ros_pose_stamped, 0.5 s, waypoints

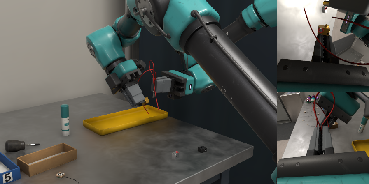R 647 41 174, -1 100 2, 100 1 8, 5. L 640 118 145, -61 -21 -76, -78 -3 63, 5. Camera -155 691 437, 78 -57 -27, -59 -81 2
right_pose: {position: {x: 0.6470, y: 0.0410, z: 0.1740}, orientation: {x: -0.474, y: -0.515, z: -0.522, w: 0.488}}
right_gripper: {position: 0.0048}
left_pose: {position: {x: 0.6396, y: 0.1179, z: 0.1452}, orientation: {x: 0.699, y: -0.627, z: -0.166, w: 0.301}}
left_gripper: {position: 0.0045}

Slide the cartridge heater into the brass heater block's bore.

right_pose: {position: {x: 0.6469, y: 0.0653, z: 0.1776}, orientation: {x: -0.463, y: -0.520, z: -0.524, w: 0.490}}
right_gripper: {position: 0.0005}
left_pose: {position: {x: 0.6400, y: 0.1159, z: 0.1450}, orientation: {x: 0.698, y: -0.626, z: -0.169, w: 0.304}}
left_gripper: {position: 0.0005}
